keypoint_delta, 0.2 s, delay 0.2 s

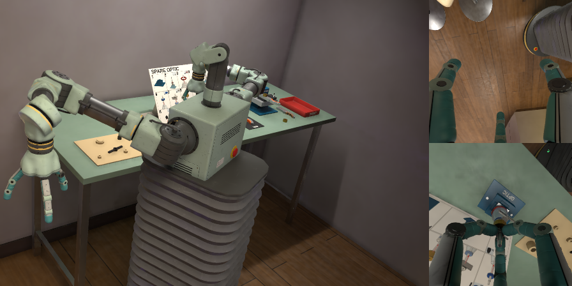R 46 855 2051, 0 100 0, -69 0 -73, 10, tips 0 -14 131, 11 6 132, -11 6 132. L -327 730 980, 0 100 0, 47 0 88, 142, tips 0 82 147, 71 -41 147, -71 -41 147. Base. Camera 987, 8 45 89, 98 -18 0

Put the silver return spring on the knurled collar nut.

R499502500504500504498500497t500497500i502501500m498501500 L500500500 B500500500
